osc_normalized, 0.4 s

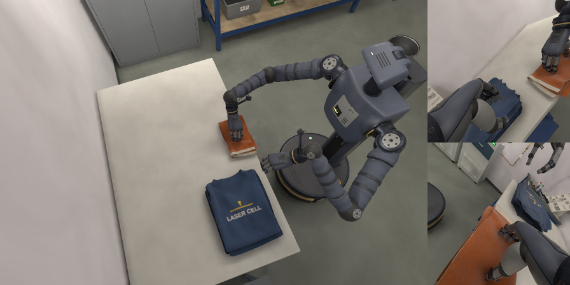R 584 -195 827, 8 0 -100, 2 100 0, 84, tips 13 -3 125, 21 97 126, 4 96 125, -13 92 122, -27 93 108. L 541 96 983, 17 -6 -98, -93 31 -18, 39, tips 15 -20 124, 21 -74 125, 4 -74 125, -13 -74 122, -28 -77 109. Base. Camera 898 415 2113, -12 -42 -90, -94 35 -4

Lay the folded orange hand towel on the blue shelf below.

[0.000, 0.000, 0.000, 0.000, 0.000, 0.000, -0.77, 0.004, -0.006, -0.002, -0.003, 0.008, -0.001, 0.000, 0.000, 0.000, 0.000, 0.000, 0.000, 0.000, 0.000, 0.000, -0.001, -0.003, 0.001, 0.006, 0.010, 0.000, 0.18, 0.000, 0.000, 0.000, 0.000, 0.000, 0.000, 0.000, 0.000, 0.000, 0.000, 0.000, 0.000, 0.000, 0.000, 0.000, -0.192, 0.000, 0.000]
